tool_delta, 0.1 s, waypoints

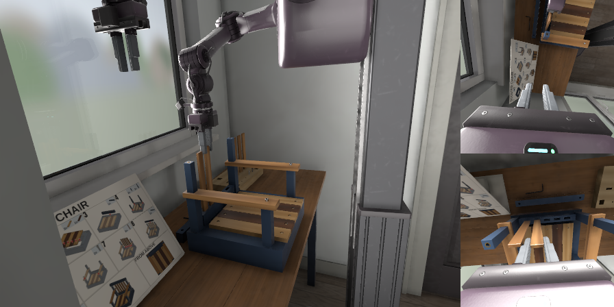R -96 234 864, 0 100 0, 42 0 91, 25. L -226 -31 640, 0 100 1, 93 0 -36, 22. Base. Camera 546, -2 29 96, 100 7 0

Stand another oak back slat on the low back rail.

R500499508499500500475 L500500500500500499500 B500500500
